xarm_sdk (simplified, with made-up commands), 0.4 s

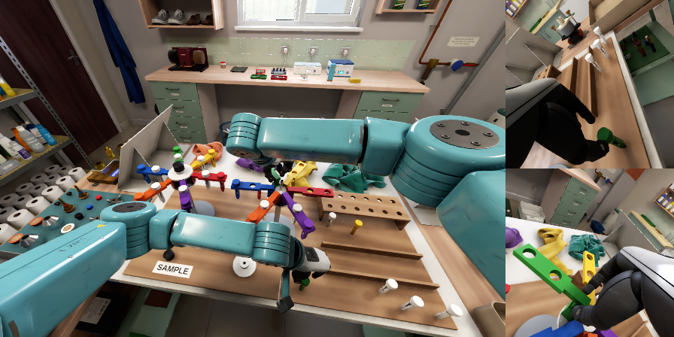R 531 -3 264, 13 2 -99, 62 -78 7, 12, tips 16 28 124, 15 66 126, 7 44 67. L 331 -102 105, 0 0 -100, -38 92 0, 17, tips 15 -24 124, 16 -69 125, 6 -43 74. Base. Head 8 41. Camera 133 12 631, 75 10 -65, 14 -99 0
right.set_servo_cartesian([530.9, -3.3, 264.3, 176.1, -6.5, 39.0])
right.set_gripper_position(103)
right.move_thumb(15.8, 28.1, 124.4)
right.move_index(15.3, 65.7, 125.7)
right.move_middle(6.7, 43.7, 66.9)
left.set_servo_cartesian([331.1, -102.4, 105.1, -179.8, -0.2, -157.6])
left.set_gripper_position(154)
left.move_thumb(15.4, -24.1, 124.2)
left.move_index(15.5, -69.5, 125.2)
left.move_middle(6.5, -43.5, 73.7)
base.move(0.0, 0.0, 0.0)
head.move(7.9, 40.8)

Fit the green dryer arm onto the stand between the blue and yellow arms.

right.set_servo_cartesian([530.2, -3.4, 275.7, 176.3, -5.8, 40.6])
right.set_gripper_position(101)
right.move_thumb(16.1, 27.6, 124.4)
right.move_middle(5.7, 43.5, 74.3)
left.set_gripper_position(155)
left.move_thumb(15.6, -24.4, 124.2)
left.move_index(15.5, -69.3, 125.1)
left.move_middle(6.5, -43.6, 73.9)
base.move(-0.1, -0.1, 0.0)
